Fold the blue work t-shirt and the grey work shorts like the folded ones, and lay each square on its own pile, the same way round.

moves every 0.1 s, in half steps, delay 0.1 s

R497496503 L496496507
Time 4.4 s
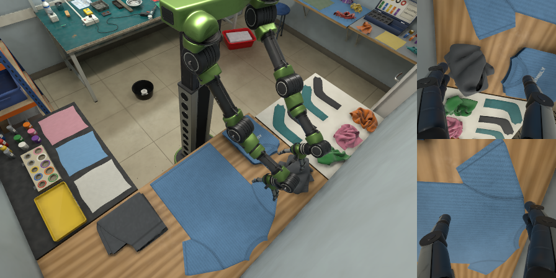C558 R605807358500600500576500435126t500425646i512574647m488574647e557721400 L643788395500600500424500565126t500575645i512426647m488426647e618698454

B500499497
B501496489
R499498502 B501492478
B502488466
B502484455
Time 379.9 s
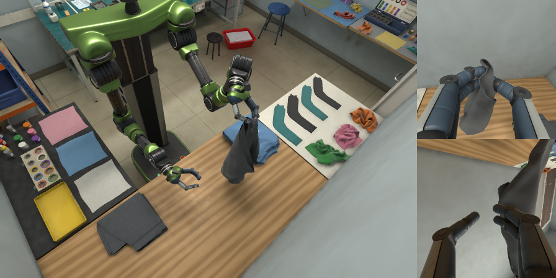C558 R509773354597517481519500598024t500479646i512520647m488520647e401780445 L557674376545540420413500451000t500503641i512491645m488491645e529732454

hold
Rm500502500
R499500502i500501500
R497500503i500501500m500501500
R495500504t500498500i500503500m500503500
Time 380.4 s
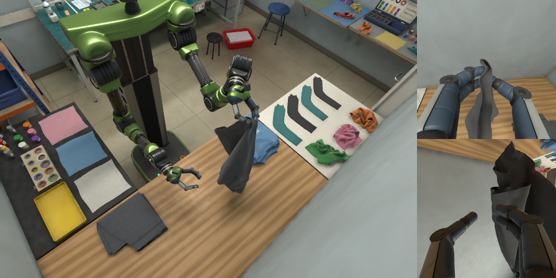C558 R509773354597517481519500598032t500475646i512524647m488524647e401780445 L557674376545540420413500451000t500503641i512491645m488491645e529732454

R490500503
R487500504t500495500i500505500m500505500
R482500503
R480500504t500494500i500506500m500506500
R476502503
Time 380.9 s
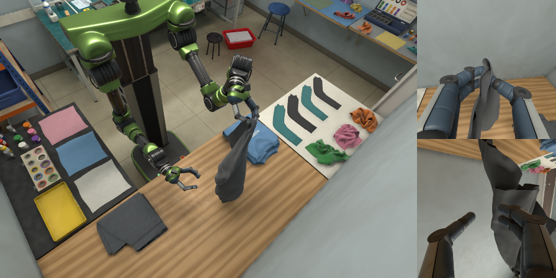C558 R507773354597517481519500598041t500471646i512528647m488528647e400780446 L557674376545540420413500451000t500503641i512491645m488491645e529732454

R474504503t500494500i500506500m500506500
R474504503t500495500i500505500m500505500
R474502503t500493500i500507500m500506500
R474502503m500505500
R474502503t500494500i500507500m500507500
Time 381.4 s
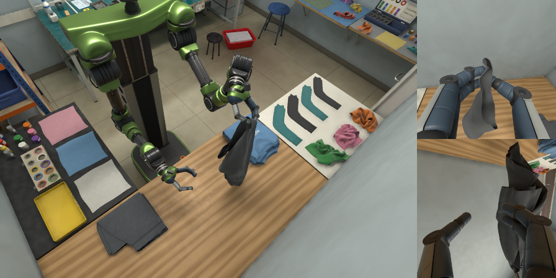C558 R502774354597517481519500598056t500463646i512536647m488536647e398780448 L557674376545540420413500451000t500503641i512491645m488491645e529732454

R476502505t500495500
R474502503t500493500i500507500m500507500
R474502503
R474504503t500493500i500507500m500507500
R474502505
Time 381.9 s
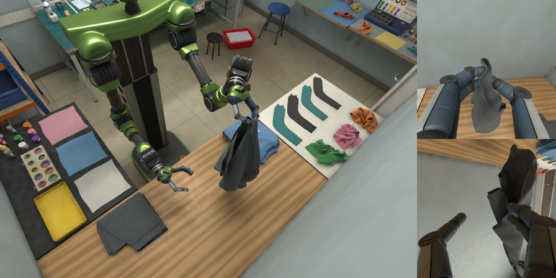C558 R497775355597518481519500598074t500454646i512545647m488545647e396780451 L557674376545540420413500451000t500503641i512491645m488491645e529732454

R476502503t500494500i500506500m500507500
R476502505
R480502504500498500500t500495500i500505500m500505500
R482502503
R486500502
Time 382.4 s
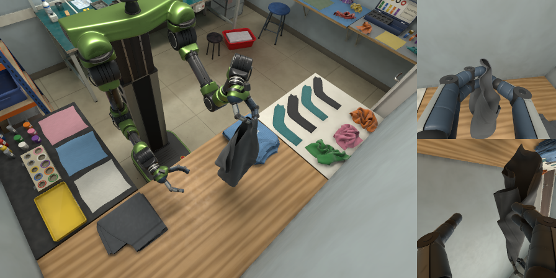C558 R492776355597518481519500598090t500446646i512553647m488553647e394780454 L557674376545540420413500451000t500503641i512491645m488492645e529732454

R490500503
hold
hold
hold
hold
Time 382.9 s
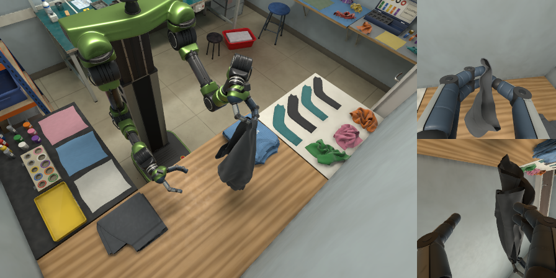C558 R490776355597517482518500598094t500444646i512555647m488555647e393779455 L557674376545540420413500451000t500503641i512491645m488491645e529732454

hold
hold
hold
hold
hold
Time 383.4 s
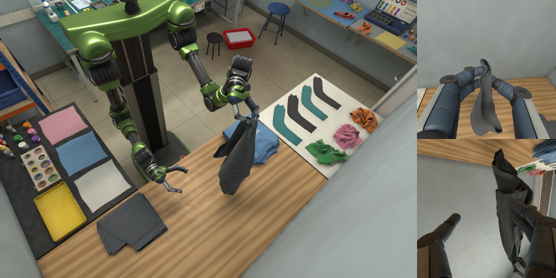C558 R490776355597517482518500598094t500444646i512555647m488555647e393779455 L557674376545540420413500451000t500503641i512491645m488491645e529732454

hold
hold
hold
hold
hold
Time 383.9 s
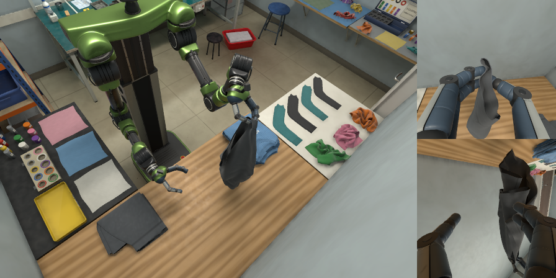C558 R490776355597517482518500598094t500444646i512555647m488555647e393779455 L557674376545540420413500451000t500503641i512491645m488491645e529732454

hold
hold
hold
hold
hold
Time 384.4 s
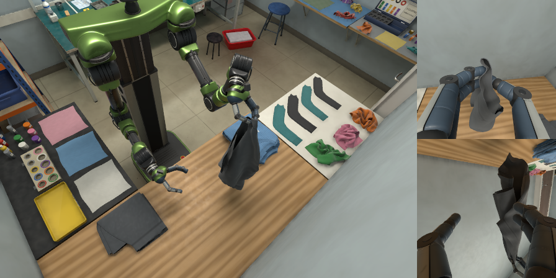C558 R490776355597517482518500598094t500444646i512555647m488555647e393779455 L557674376545540420413500451000t500503641i512491645m488491645e529732454

hold
hold
hold
hold
hold
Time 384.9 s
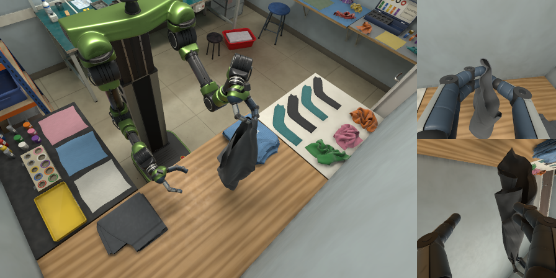C558 R490776355597517482518500598094t500444646i512555647m488555647e393779455 L557674376545540420413500451000t500503641i512491645m488491645e529732454

hold
hold
hold
hold
hold
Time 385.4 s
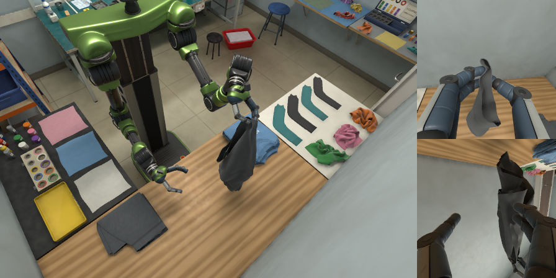C558 R490776355597517482518500598094t500444646i512555647m488555647e393779455 L557674376545540420413500451000t500503641i512491645m488491645e529732454

hold
hold
hold
hold
hold
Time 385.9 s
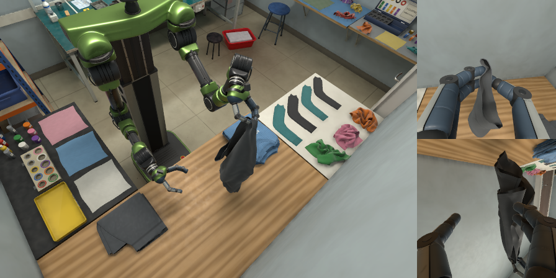C558 R490776355597517482518500598094t500444646i512555647m488555647e393779455 L557674376545540420413500451000t500503641i512491645m488491645e529732454

hold
hold
hold
hold
hold
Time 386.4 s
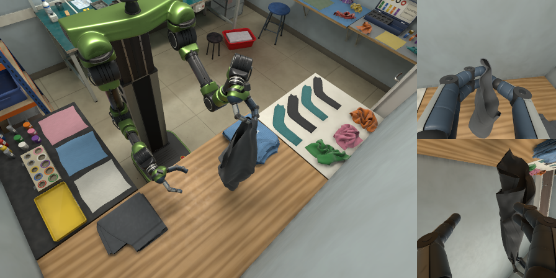C558 R490776355597517482518500598094t500444646i512555647m488555647e393779455 L557674376545540420413500451000t500503641i512491645m488491645e529732454

hold
hold
hold
hold
hold
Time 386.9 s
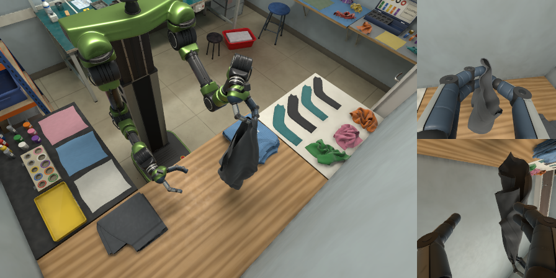C558 R490776355597517482518500598094t500444646i512555647m488555647e393779455 L557674376545540420413500451000t500503641i512491645m488491645e529732454

hold
hold
hold
hold
hold
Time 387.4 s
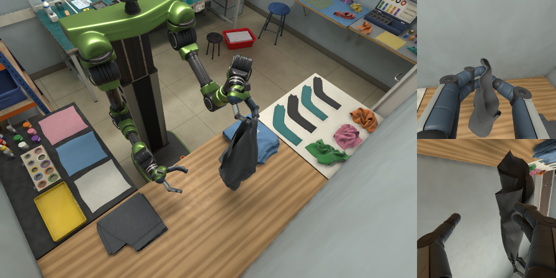C558 R490776355597517482518500598094t500444646i512555647m488555647e393779455 L557674376545540420413500451000t500503641i512491645m488491645e529732454

hold
hold
hold
hold
hold
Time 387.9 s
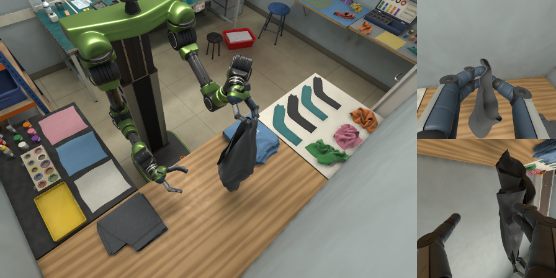C558 R490776355597517482518500598094t500444646i512555647m488555647e393779455 L557674376545540420413500451000t500503641i512491645m488491645e529732454

hold
hold
hold
hold
hold
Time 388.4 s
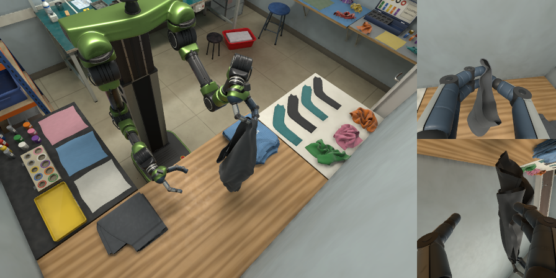C558 R490776355597517482518500598094t500444646i512555647m488555647e393779455 L557674376545540420413500451000t500503641i512491645m488491645e529732454

hold
hold
hold
hold
hold
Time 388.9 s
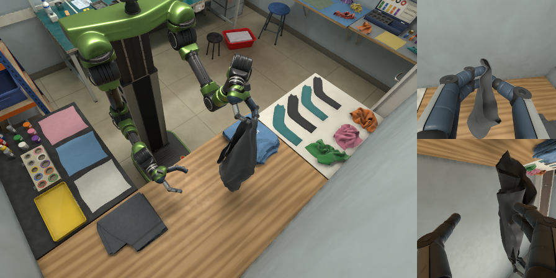C558 R490776355597517482518500598094t500444646i512555647m488555647e393779455 L557674376545540420413500451000t500503641i512491645m488491645e529732454

hold
hold
hold
hold
hold
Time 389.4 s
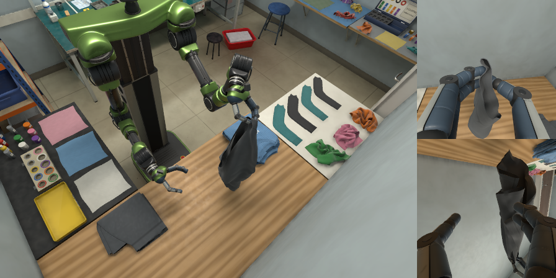C558 R490776355597517482518500598094t500444646i512555647m488555647e393779455 L557674376545540420413500451000t500503641i512491645m488491645e529732454

hold
hold
hold
hold
hold
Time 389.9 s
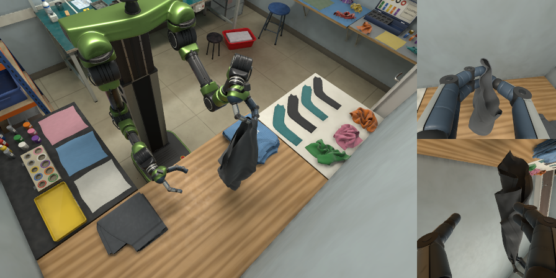C558 R490776355597517482518500598094t500444646i512555647m488555647e393779455 L557674376545540420413500451000t500503641i512491645m488491645e529732454

hold
hold
hold
hold
hold
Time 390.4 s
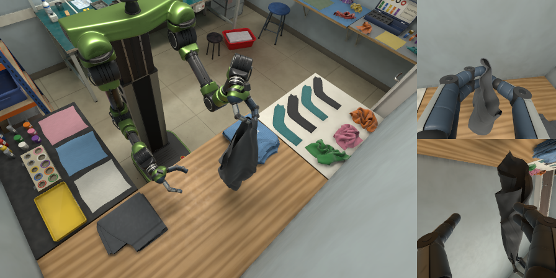C558 R490776355597517482518500598094t500444646i512555647m488555647e393779455 L557674376545540420413500451000t500503641i512491645m488491645e529732454

hold
hold
hold
hold
hold
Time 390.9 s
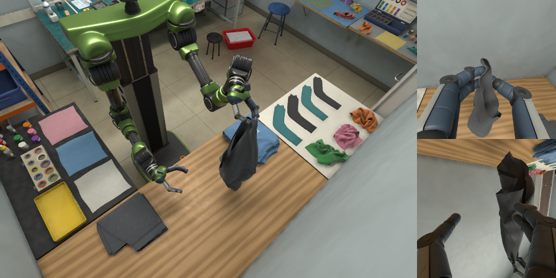C558 R490776355597517482518500598094t500444646i512555647m488555647e393779455 L557674376545540420413500451000t500503641i512491645m488491645e529732454

hold
hold
hold
hold
hold
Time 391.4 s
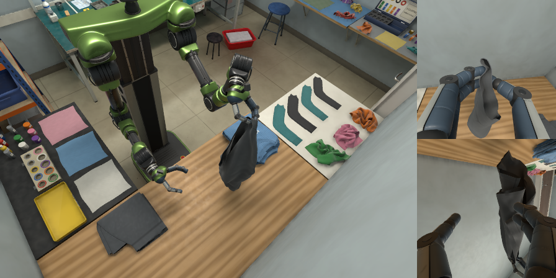C558 R490776355597517482518500598094t500444646i512555647m488555647e393779455 L557674376545540420413500451000t500503641i512491645m488491645e529732454

hold
hold
hold
hold
hold
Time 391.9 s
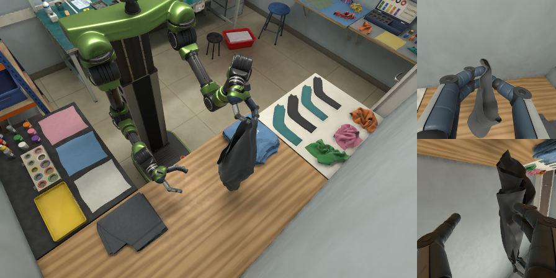C558 R490776355597517482518500598094t500444646i512555647m488555647e393779455 L557674376545540420413500451000t500503641i512491645m488491645e529732454

hold
hold
hold
hold
hold
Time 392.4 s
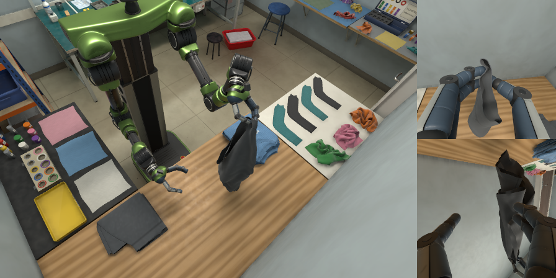C558 R490776355597517482518500598094t500444646i512555647m488555647e393779455 L557674376545540420413500451000t500503641i512491645m488491645e529732454

hold
hold
hold
hold
hold
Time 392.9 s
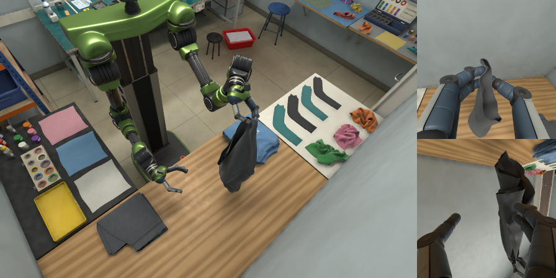C558 R490776355597517482518500598094t500444646i512555647m488555647e393779455 L557674376545540420413500451000t500503641i512491645m488491645e529732454

hold
hold
hold
hold
hold
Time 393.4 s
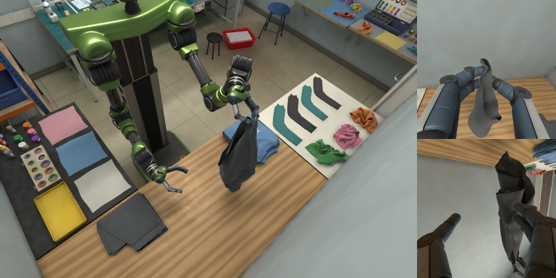C558 R490776355597517482518500598094t500444646i512555647m488555647e393779455 L557674376545540420413500451000t500503641i512491645m488491645e529732454

hold
hold
hold
hold
hold
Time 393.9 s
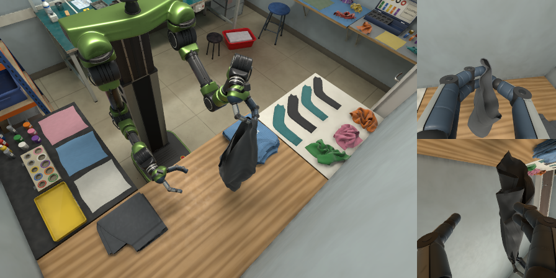C558 R490776355597517482518500598094t500444646i512555647m488555647e393779455 L557674376545540420413500451000t500503641i512491645m488491645e529732454

hold
hold
hold
hold
hold
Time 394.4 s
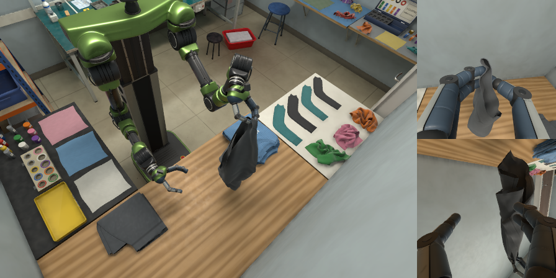C558 R490776355597517482518500598094t500444646i512555647m488555647e393779455 L557674376545540420413500451000t500503641i512491645m488491645e529732454

hold
hold
hold
hold
hold
